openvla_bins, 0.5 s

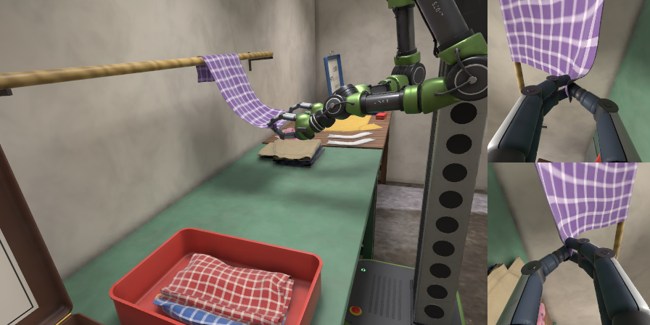R 197 -206 1249, -89 -12 43, -5 -93 -35, 0, tips 0 -3 145, 12 4 147, -12 3 146. L 104 -134 1074, -89 -12 44, 5 93 35, 0, tips 0 4 145, 12 -6 147, -12 -4 147. Base. Camera 521, -10 -94 -33

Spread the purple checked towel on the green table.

159 151 121 120 135 111 0 128 128 128 128 128 128 128 128 128 159 151 121 120 135 112 0 128 128 128 128 128 128 128 128 128 128 128 128
